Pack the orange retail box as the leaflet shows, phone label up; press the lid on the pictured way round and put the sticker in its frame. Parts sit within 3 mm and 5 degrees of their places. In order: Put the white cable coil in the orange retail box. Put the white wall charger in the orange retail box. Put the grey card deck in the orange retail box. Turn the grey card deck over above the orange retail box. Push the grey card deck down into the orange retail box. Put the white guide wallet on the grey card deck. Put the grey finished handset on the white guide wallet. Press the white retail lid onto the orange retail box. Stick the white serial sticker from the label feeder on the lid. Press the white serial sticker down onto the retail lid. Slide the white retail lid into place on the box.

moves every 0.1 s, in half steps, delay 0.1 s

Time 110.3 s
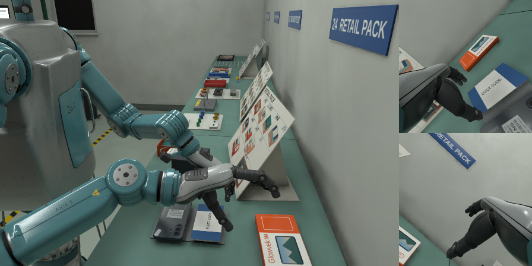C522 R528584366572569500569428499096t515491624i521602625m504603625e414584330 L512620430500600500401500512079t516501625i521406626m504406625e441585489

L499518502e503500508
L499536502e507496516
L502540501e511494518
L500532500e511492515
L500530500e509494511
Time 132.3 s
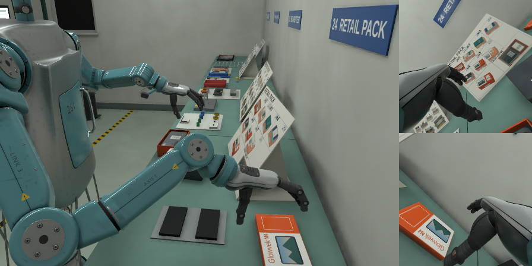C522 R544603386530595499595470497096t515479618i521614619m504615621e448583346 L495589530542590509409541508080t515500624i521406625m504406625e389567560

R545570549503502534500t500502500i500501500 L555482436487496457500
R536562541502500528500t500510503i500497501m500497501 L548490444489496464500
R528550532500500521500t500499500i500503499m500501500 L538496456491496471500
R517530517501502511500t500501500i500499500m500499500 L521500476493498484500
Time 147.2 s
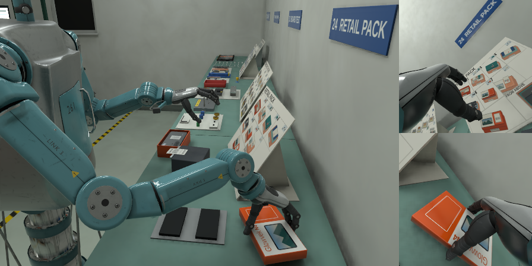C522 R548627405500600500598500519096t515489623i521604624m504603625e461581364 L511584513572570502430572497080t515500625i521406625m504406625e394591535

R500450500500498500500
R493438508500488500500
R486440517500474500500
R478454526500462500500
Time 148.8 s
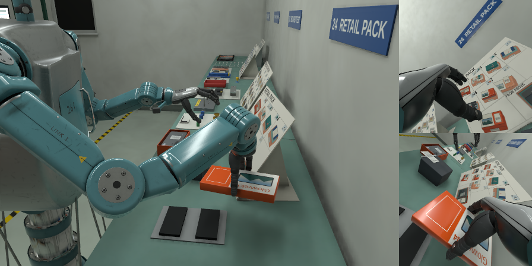C522 R530604425500600499530501595096t515489623i520604624m504603625e470571361 L511584513572570502430572497080t515500625i521406625m504406625e394591535

R473490532500452500500
R470492532500450503500
R471492531500452503500
R474494530500454500500
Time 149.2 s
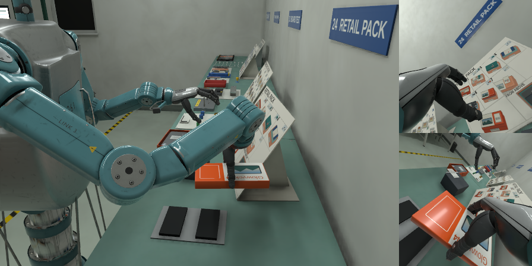C522 R524602432499600499495501600096t515489623i520604624m504603625e473568367 L511584513572570502430572497080t515500625i521406625m504406625e394591535

R474496530500456500500i500487503
R473496532500454503500
R471498531500452503500
R471500533499450502500
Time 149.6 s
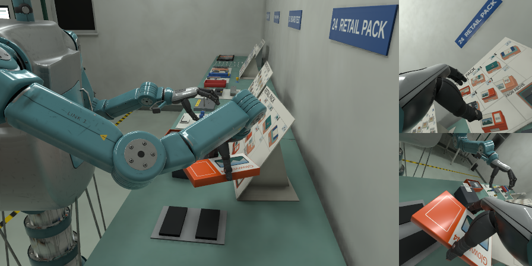C522 R518601438499600499461501592096t515489623i521604624m504603625e477564375 L511584513572570502430572497080t515500625i521406625m504406625e394591535

R471502533499452502500e516466543
R473502532500454500500e514466541
R476500524500458500500e510472540
R484500515502474501500e506484526
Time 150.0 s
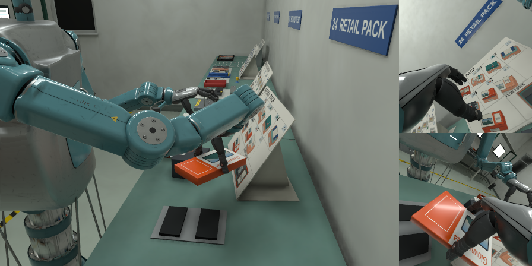C522 R512601445499600498431501572096t515489623i521604624m504603625e480558385 L511584513572570502430572497080t515500625i521406625m504406625e394591535

R495500506
hold
hold
B500500501
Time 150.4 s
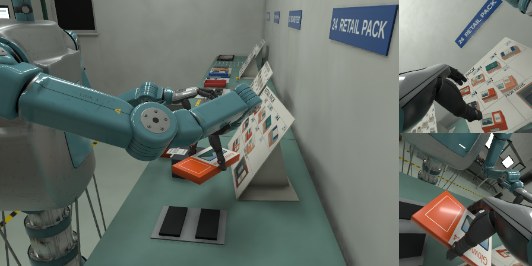C522 R510601447498600498423500563096t515489623i521604624m504603625e480556388 L511584513572570502430572497080t515500625i521406625m504406625e394591535

Rt501523504i499488503m500488501 B500504508
B501512520
B502521535
R500500506497500500500 B502528548
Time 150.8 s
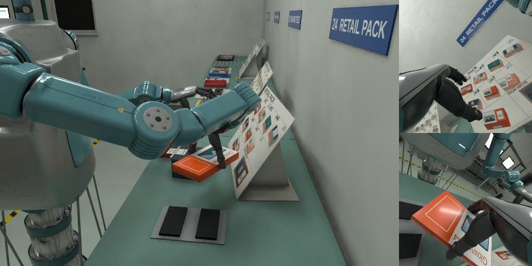C522 R509601452498600499421500562096t515489624i521604624m504603626e481556393 L508584518572570504430572496080t515500625i521406625m504406625e391591537

B502534558
B502538565
B502541569
B502541571
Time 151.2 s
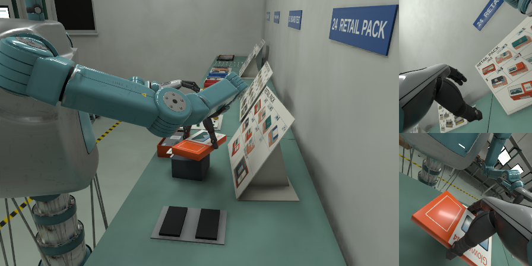C522 R503601487499600497412500547096t515489624i521605624m504603626e486556424 L491584552570570516432572484080t515500625i521406625m504406625e372591550

B502539569
B502536563
R499500498502500499500 B502532555
R499500498 B502526544
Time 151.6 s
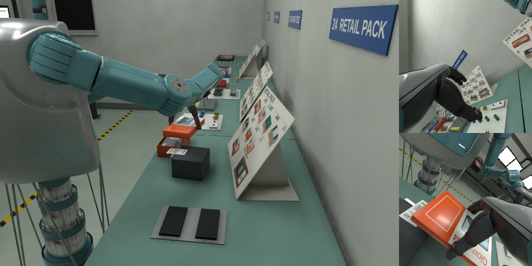C522 R487601527499600497404500527096t515489624i521605624m504603626e484556462 L461584589565570530437572470080t515500625i521406625m504406625e346591562

B501518532
B501510517
hold
hold
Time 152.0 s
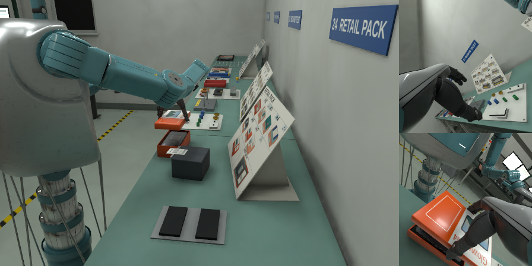C522 R476601546500600497401501517096t515489624i521605624m504603626e480556480 L444584604562570537441572463080t515500625i521406625m504406625e332591565

R502500499
hold
hold
Rt499522504i500488503
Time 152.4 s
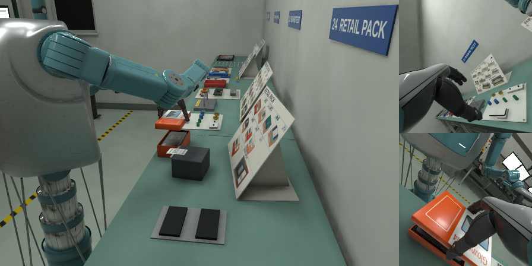C522 R477601545500600498402500517096t515489624i521605624m504603626e480556480 L445584603561570537441572463080t515500625i521406625m504406625e333591565

hold
hold
R498520501497500497500
R496540499495500491500
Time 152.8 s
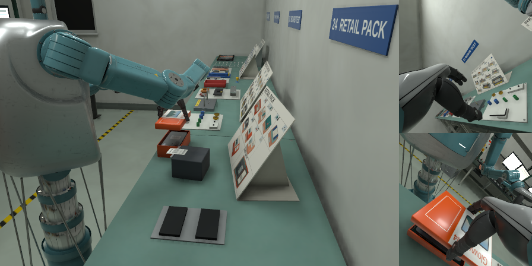C522 R477602545500600497402501517096t515489623i521604624m504603626e480556480 L445584604561570537441572463080t515500625i521406625m504406625e333591565

R494548500494500489500
R496546499495500491500
R496540499496500495500
R498532501
